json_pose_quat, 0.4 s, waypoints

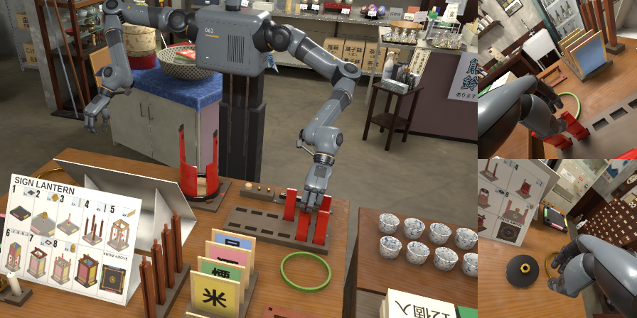R 495 -372 208, 0 0 -100, 94 -34 0, 17, tips 17 30 123, 25 64 125, 6 63 125, -13 40 67. L 588 478 170, 7 -9 -99, -99 -10 -6, 22, tips 17 -28 124, 25 -66 125, 6 -66 124, -13 -40 67. Base. Camera 1619 616 938, -81 -29 -51, -36 93 4
{"right": {"position": [0.495, -0.372, 0.208], "rotation": [0.002, 0.818, 0.575, 0.000], "gripper": 0.017, "thumb": [0.017, 0.030, 0.123], "index": [0.025, 0.064, 0.125], "middle": [0.006, 0.063, 0.125], "ring": [-0.013, 0.040, 0.067]}, "left": {"position": [0.588, 0.478, 0.170], "rotation": [0.009, 0.738, -0.673, 0.055], "gripper": 0.022, "thumb": [0.017, -0.028, 0.124], "index": [0.025, -0.066, 0.125], "middle": [0.006, -0.066, 0.124], "ring": [-0.013, -0.040, 0.067]}, "base": [0.000, 0.000, 0.000]}

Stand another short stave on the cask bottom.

{"left": {"position": [0.587, 0.477, 0.156], "rotation": [0.006, 0.735, -0.676, 0.057], "middle": [0.006, -0.067, 0.125]}}
